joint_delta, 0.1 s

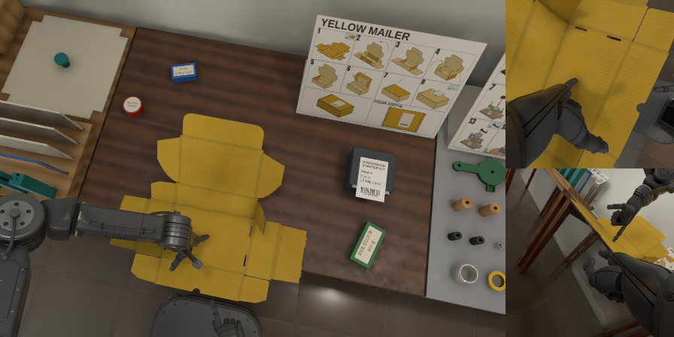R joints -14 49 -69 118 -57 -41 81, 205 -91 721, 25 13 -96, 81 51 28, 0, tips 36 68 75, 22 120 83, 5 30 61, -7 28 55, -17 29 51. L joints 77 23 -111 101 76 -69 58, 356 52 824, -61 27 -75, -68 31 67, 67, tips 11 2 104, 23 -126 73, 4 -30 61, -8 -28 54, -17 -29 51. Torso joints 759. Base. Camera 342 -141 1830, 28 6 -96, 20 -98 0

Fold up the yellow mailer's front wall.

R503501500502507500496500i500501497m500499501r500500501l501500500 L491480497457539481469485t500500500i502513516m500500501r500500501l501500500 T499 B500500500
